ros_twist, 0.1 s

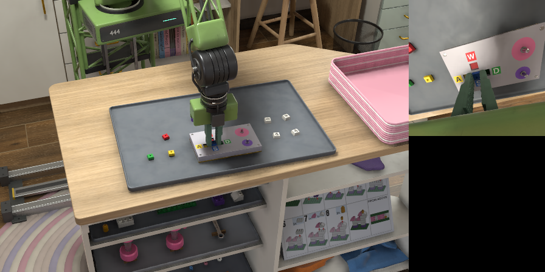R 875 -40 27, 0 0 -100, 20 98 0, 14. Base. Camera 1921 -580 1004, -70 34 -63, 44 90 0

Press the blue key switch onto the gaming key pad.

twist: {linear: {x: 0.000, y: 0.000, z: 0.000}, angular: {x: 0.00, y: 0.00, z: 0.00}}
gripper: {position: 0.028}
cmd_vel: {linear: {x: 0.000, y: 0.000}, angular: {z: 0.00}}
